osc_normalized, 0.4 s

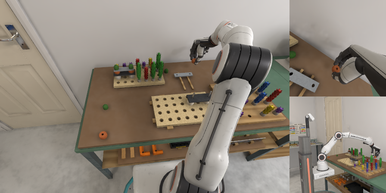R 769 -271 92, 5 0 -100, 100 1 5, 26, tips 22 42 177, 34 89 178, 8 89 178, -14 57 86, -30 56 78. Base. Camera 19 147 629, 65 -6 -76, -10 -100 0

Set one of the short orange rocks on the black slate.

[-0.503, 0.057, 0.262, -0.008, -0.007, 0.058, 0.83, 0.000, 0.000, 0.000, 0.000, 0.000, 0.000, 0.000, 0.000, 0.000, -0.005, 0.005, -0.032, -0.009, 0.012, -0.027, 0.000, 0.000, 0.000]
